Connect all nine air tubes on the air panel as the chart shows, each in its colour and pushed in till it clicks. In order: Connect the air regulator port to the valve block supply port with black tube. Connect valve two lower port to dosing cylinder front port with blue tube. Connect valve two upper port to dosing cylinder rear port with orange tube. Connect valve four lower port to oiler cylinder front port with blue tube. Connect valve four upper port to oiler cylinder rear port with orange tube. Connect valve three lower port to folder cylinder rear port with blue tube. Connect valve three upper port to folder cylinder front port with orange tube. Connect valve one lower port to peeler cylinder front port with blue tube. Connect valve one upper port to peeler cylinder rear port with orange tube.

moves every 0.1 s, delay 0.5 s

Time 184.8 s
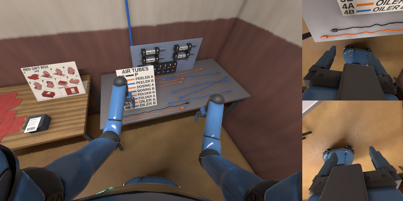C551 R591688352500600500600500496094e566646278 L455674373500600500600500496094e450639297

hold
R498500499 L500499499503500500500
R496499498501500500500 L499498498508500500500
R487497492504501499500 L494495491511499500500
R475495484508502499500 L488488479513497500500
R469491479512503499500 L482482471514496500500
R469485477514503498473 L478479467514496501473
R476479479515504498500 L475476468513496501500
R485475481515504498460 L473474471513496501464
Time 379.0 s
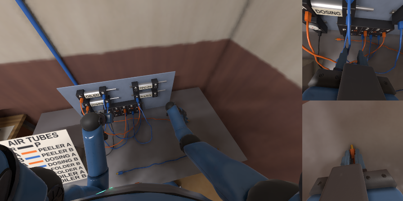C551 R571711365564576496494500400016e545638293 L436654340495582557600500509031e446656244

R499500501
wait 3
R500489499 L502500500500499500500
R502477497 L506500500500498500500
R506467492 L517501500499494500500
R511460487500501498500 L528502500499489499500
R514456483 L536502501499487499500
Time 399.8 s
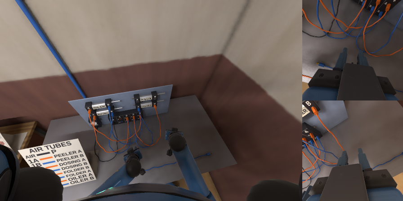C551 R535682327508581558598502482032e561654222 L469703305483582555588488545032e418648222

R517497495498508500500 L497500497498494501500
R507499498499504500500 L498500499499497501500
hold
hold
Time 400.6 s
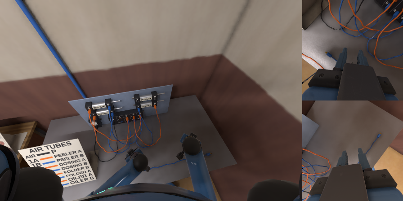C551 R558679315528586544584501446032e559652215 L466704300465586538573500569032e425652227

R528507495499515501500 L494503486500482499500
R529509495500515500500 L494504486499482499500
R529512495500515500500 L493505486499482499500
R530514495499516501500 L493507485500482499500
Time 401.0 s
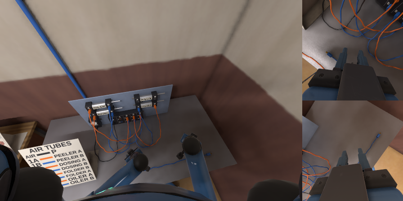C551 R560679315529585543582500443032e559652215 L465704300463586536570500571032e425652228

R530516495499516501500 L494508485500482499500
R530519495500515500500 L494509485499482499500
R530522495500515500500 L494510485499482499500
R529527495499515500500 L494512485500482499500
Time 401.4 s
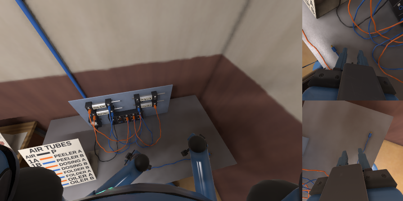C551 R573683313537586535568501426032e555652215 L463706293457587525549499587032e426652228

R528532495499515500500 L494515485500482499500
R527538495500515501500 L495518486499483500500
R524543495500514501500 L496520487499483499500
R520546496500512500500 L497521489500485499500
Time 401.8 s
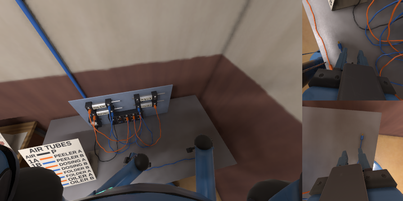C551 R586690311543587525548501412032e551653218 L460709287453587512523499597032e426652228

R515544497500510500500 L497520492500488499500
R509535498500507500500 L498516495500491499500
R505524499500504500500 L499511496500495500500
R502512499500502500500 L499505498500498500500
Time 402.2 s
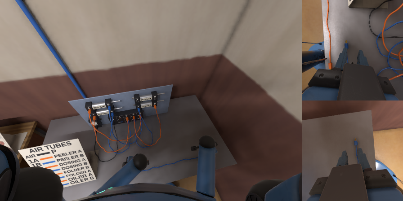C551 R599705308546588513526501404032e549654224 L457716280452588498495499600032e427652227

hold
L500500500
hold
R500501500500500499500 L500501500500500501500
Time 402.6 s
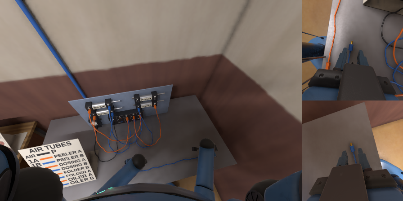C551 R606723307547588506511500401032e550655231 L456725276455588489476500597032e429652227

R502508502500497495500 L498507499499501505500
R503515504501494491500 L496514499497502509500
R504519504502493489500 L495519499497503512500
R504520504502493489500 L495520498497503512500
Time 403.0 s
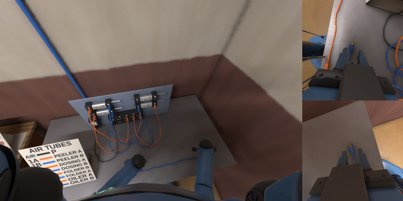C551 R607726307547588505509500400032e550655232 L456726276455588488474500597032e429652227

R502517503501494492500 L496517498498502508500
R501514501501497496500 L498514499499501503500
R501513500 L498513499500500501500
R501511500 L498511499
